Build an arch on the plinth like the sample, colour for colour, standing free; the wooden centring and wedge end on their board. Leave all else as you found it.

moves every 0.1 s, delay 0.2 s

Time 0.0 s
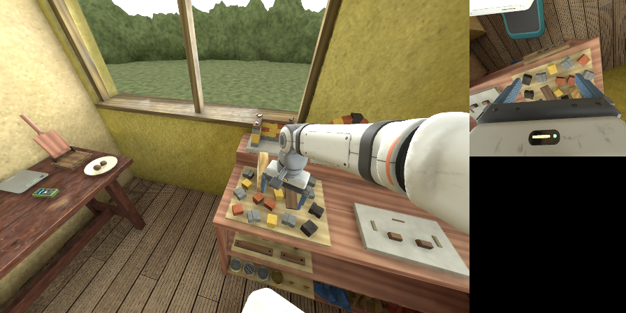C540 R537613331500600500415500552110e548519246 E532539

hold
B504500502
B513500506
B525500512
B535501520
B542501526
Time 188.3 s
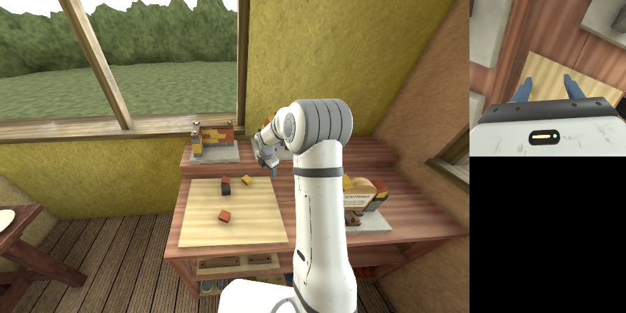C540 R541652402523596517553503415065e536540318 E508539

R459527519501491497500
R467529515501492498500
R480525509501494499500
R491518505
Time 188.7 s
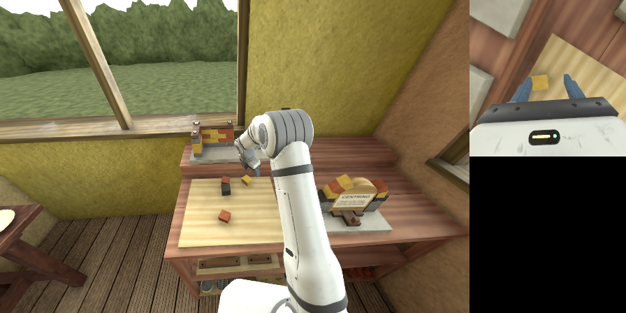C540 R522661410525594521563501423065e525549327 E508539

R498509501
R499504500500500500500
hold
hold
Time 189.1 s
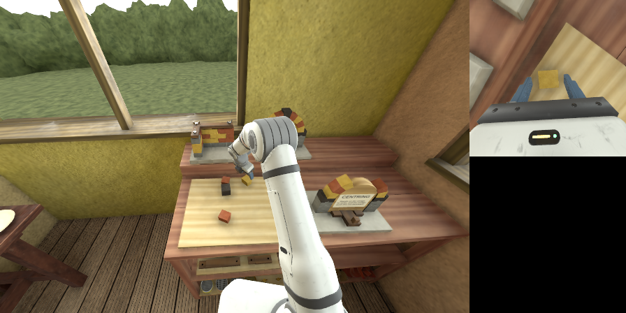C540 R517669413525594523567501426065e521555331 E508539

hold
R500504500
R500509500
R501517499
R501522499
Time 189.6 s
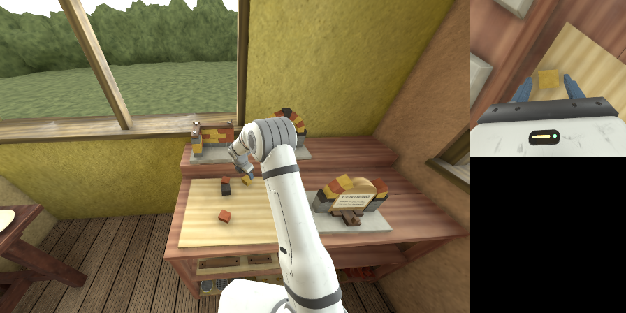C540 R517670413525594523567500426065e521555331 E508539

R501523499
R500519500
R500514500
R500509500500500500478
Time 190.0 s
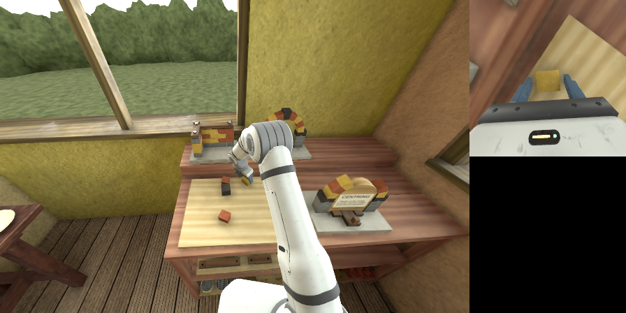C540 R517679413525594523567500426065e520561335 E508539

R500506500
R500503500
hold
hold
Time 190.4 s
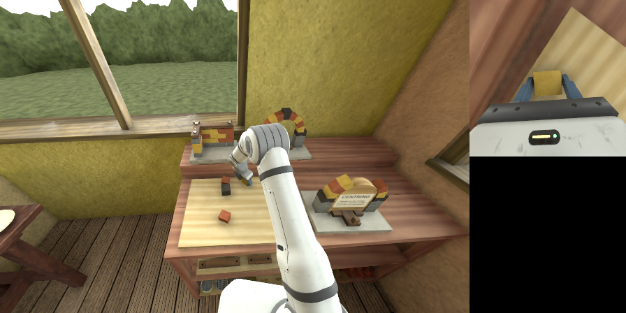C540 R517683413525594523567500426049e520562336 E508539

hold
R500500500500500500492
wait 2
R500494500
R500486500
R502472499500501501500
R507462498500502502500
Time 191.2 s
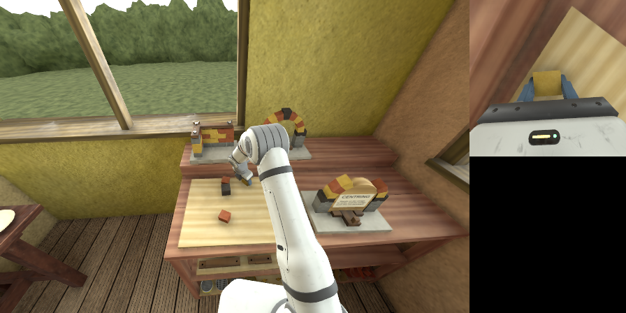C540 R517682413525594523567500426048e520562336 E508539

R520458497500504504500
R533460495500505506500
R544467493499506507500
R548472492498506508500
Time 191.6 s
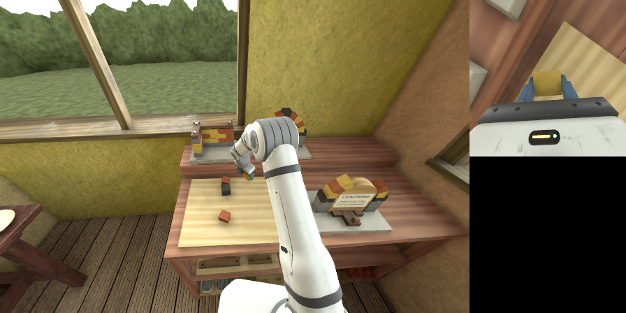C540 R520669413523595522565502424048e524554331 E508539

R550476492498507507500
R551477492499507507500
R552477492499507507500
R552478492498506507500
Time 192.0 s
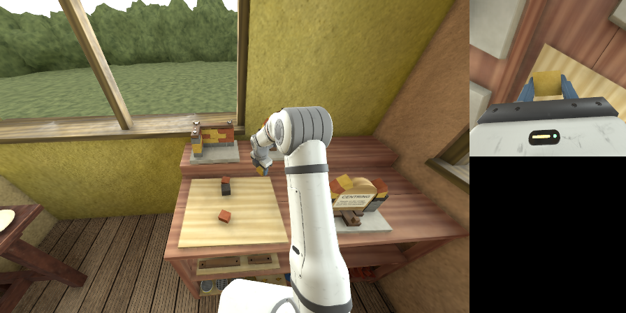C540 R539657410515597519558507419048e536545324 E508539

R552478492498506507500
R551478492498507507500
R551477492498507507500
R551477492497507507500
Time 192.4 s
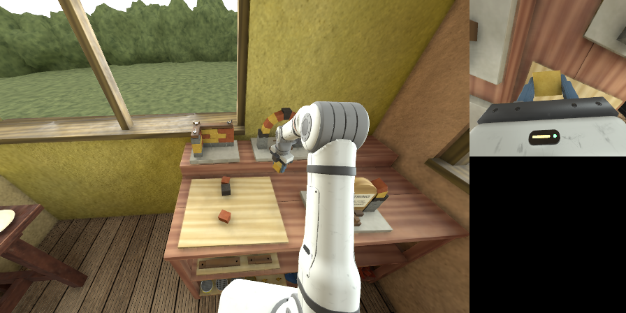C540 R559649406506599516550511414048e548541319 E508539

R551478492497506506500
R552478492497506506500
R551478492498507507500
R552478492497507507500
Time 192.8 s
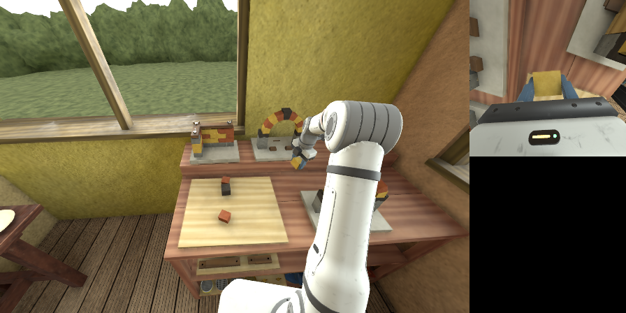C540 R580640403498599512540512409048e559540316 E508539

R551478491497507506500
R551479490497506506500
R551480487497507506500
R552481485496507506500
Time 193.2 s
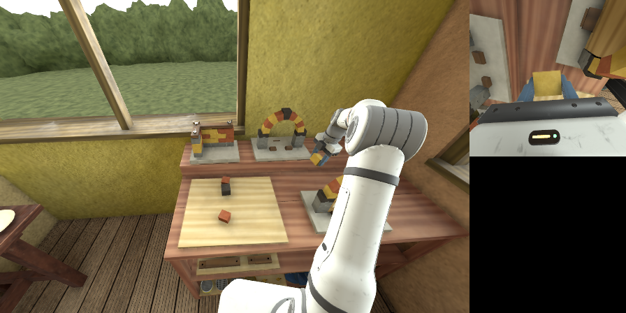C540 R601631400489599509530512405048e570543315 E508539

R551483482496506506500
R550485480496506507500
R549488474496507507500
R547492469496507506500
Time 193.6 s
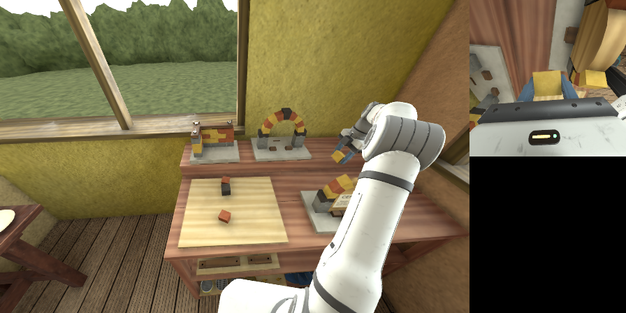C540 R624622393480598505520509402048e585551315 E508539

R542499463496506506500
R536505459496506506500
R531513461496506505500
R524518467496505505500
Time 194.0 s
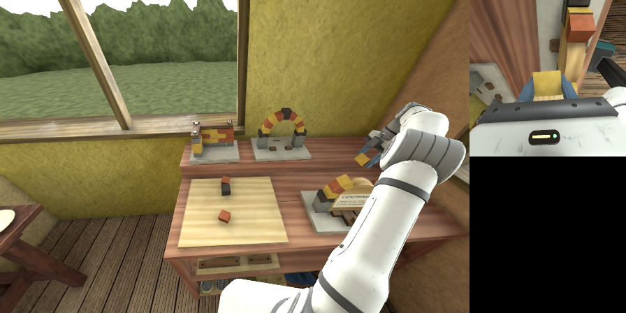C540 R640620383473596502511505401048e594555313 E508539

R515519480497503503500
R507515491
R501509497499501500500
hold
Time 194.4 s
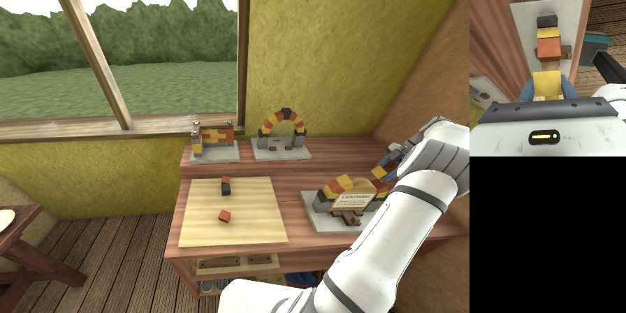C540 R651627370466594500504501400048e602558309 E508539

hold
hold
hold
hold
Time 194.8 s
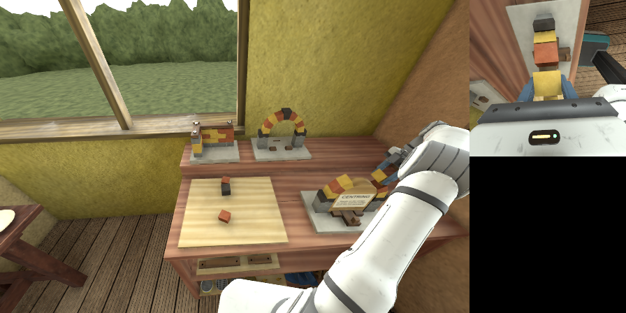C540 R651629369466594499503500400048e603559309 E508539

hold
R500505499
R499510499
R499513499500499501500
R499511500
R500509500
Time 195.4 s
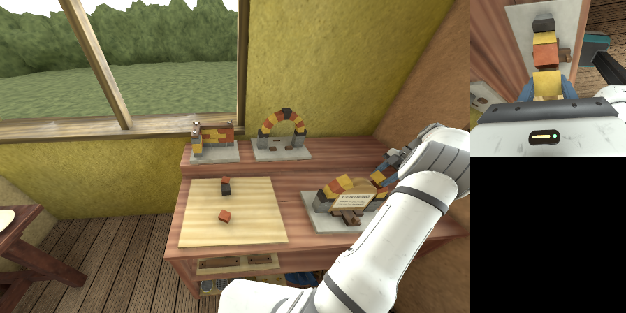C540 R651632369466594499503500400048e603559309 E508539

R500506500
R499503499
hold
hold
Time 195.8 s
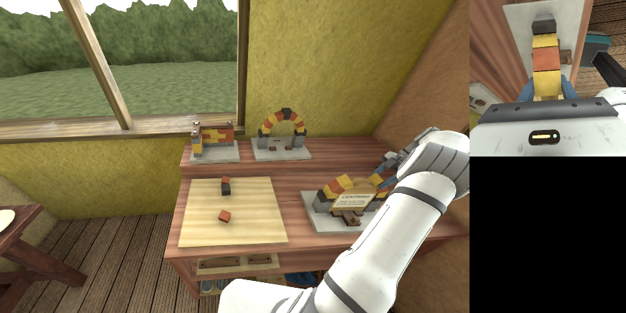C540 R651635369465594499504500400048e603560309 E508539

hold
hold
R500500500500500500517
hold
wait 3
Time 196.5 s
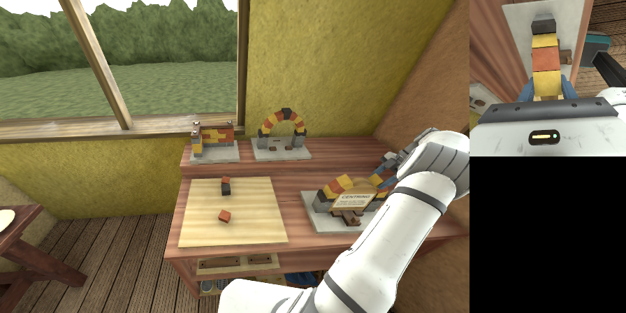C540 R651635369465594499504500400056e603560309 E508539

hold
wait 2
R501493500
R502485500
R502472500501499499500
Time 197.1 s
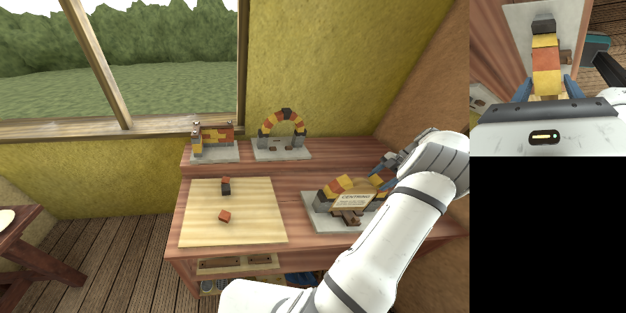C540 R651635369465594499504500400065e603560309 E508539

R497463499501497499500
R479463498501494499500
R460471497502491498500
R447482496502490498500
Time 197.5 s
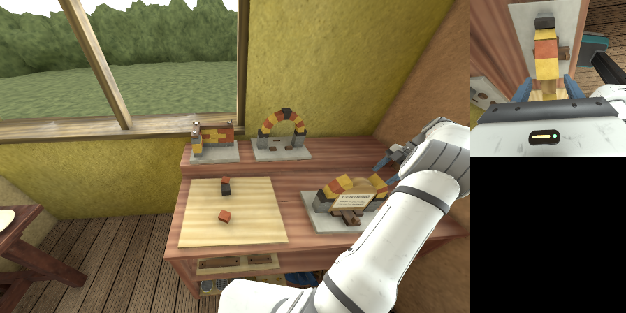C540 R650624368466594499506501400065e602558308 E508539

R442491494502490498500
R442500495501490498500
R442504495502490498500
R443508495502490498500
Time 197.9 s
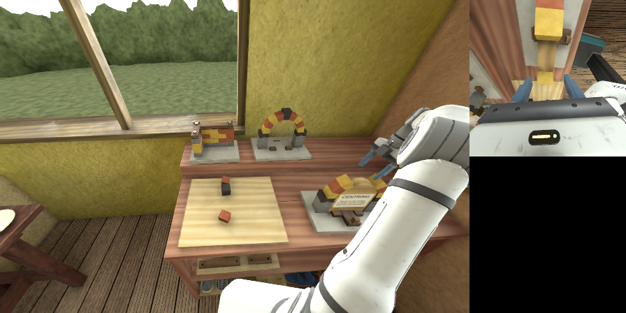C540 R629618367469595497520503402065e588543303 E508539

R444511495502490498500
R444514495501489498500
R444515496501489498500
R444516495501490498500
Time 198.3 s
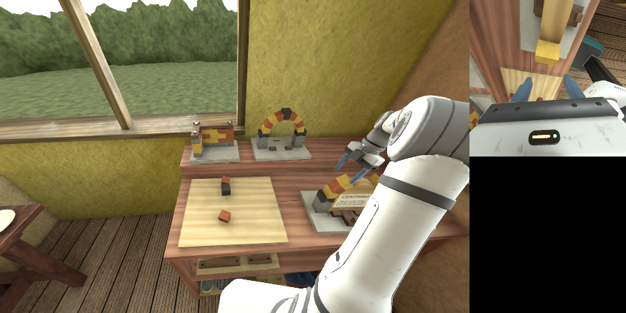C540 R606622365473596496534505406065e573533298 E508539

R445517495501490499500
R445518495501490499500
R445519496501489499500
R445519496501489498500
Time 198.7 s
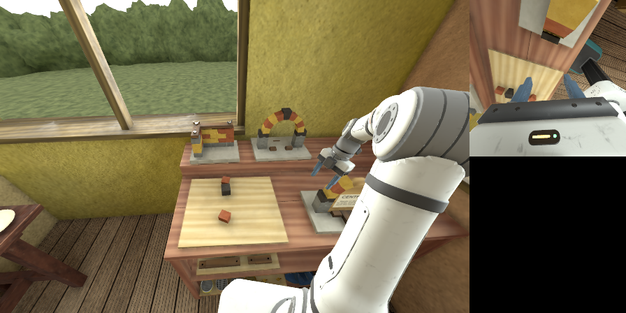C540 R584629363477597493547505412065e562528294 E508539

R445519495501489498500
R445518495501490499500
R445518495501490499500
R445519496500490499500
